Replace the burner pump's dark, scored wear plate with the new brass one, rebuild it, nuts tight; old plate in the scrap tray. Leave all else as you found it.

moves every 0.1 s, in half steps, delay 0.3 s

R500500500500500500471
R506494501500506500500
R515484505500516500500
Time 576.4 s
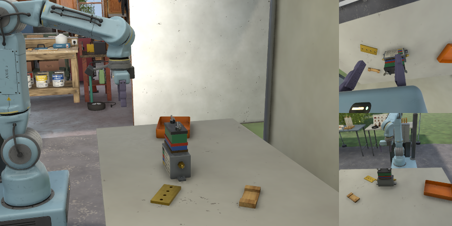C514 R465567537500600499478501598072e383502535

R533482508500534500500
R555488511500554500500
R570496516502570502500
R578502519502578500500
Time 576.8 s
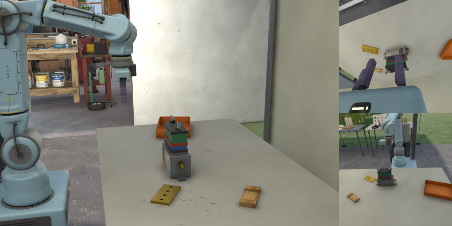C514 R467565537500600499487501599043e385502536

R580508517500582500500
R580512517500582500500
R580520517500582500500
R580526519500584500500
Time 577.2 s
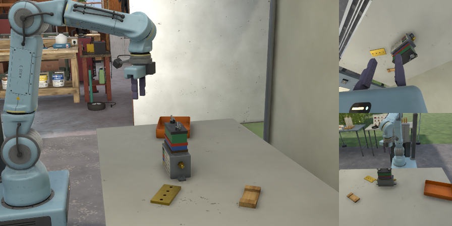C514 R483564541500600500540500592043e399503539

R574536516500576500500
R563542512500566500500
R545542509500546498500
R525538506502526498500
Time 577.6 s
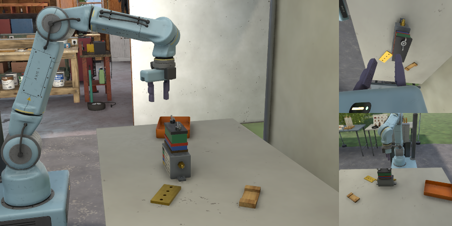C514 R500569545499600499586501550043e417508544

R508524501502510500500
R502510500
R500502500
hold
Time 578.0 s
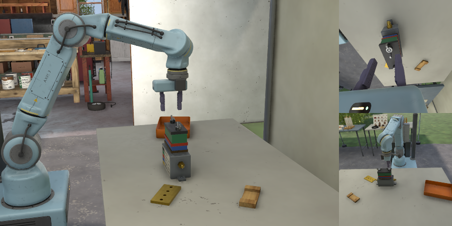C514 R509578547500600500597500523043e427513548

hold
R496508499
R490520496498502500500
R492526497
R496528499
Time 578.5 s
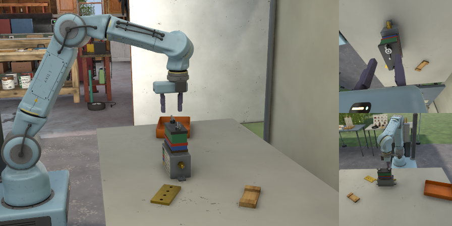C514 R509578547500600500597500523043e428513548

R493522507
R486510522
R476500522
R466500511
